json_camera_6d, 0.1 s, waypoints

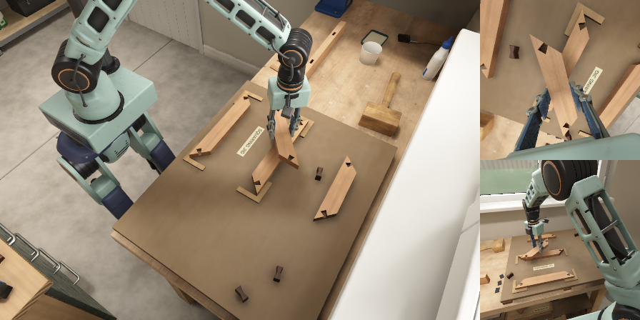R 121 -85 939, 0 56 83, -99 11 -7, 45. Base. Camera 864, 0 -56 -83
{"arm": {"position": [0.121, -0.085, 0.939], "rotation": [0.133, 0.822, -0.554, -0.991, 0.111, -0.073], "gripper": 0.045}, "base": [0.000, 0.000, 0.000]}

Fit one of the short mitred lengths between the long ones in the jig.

{"arm": {"position": [0.116, -0.149, 0.982], "rotation": [0.522, 0.706, -0.479, -0.853, 0.434, -0.289], "gripper": 0.033}, "base": [0.000, 0.000, 0.000]}
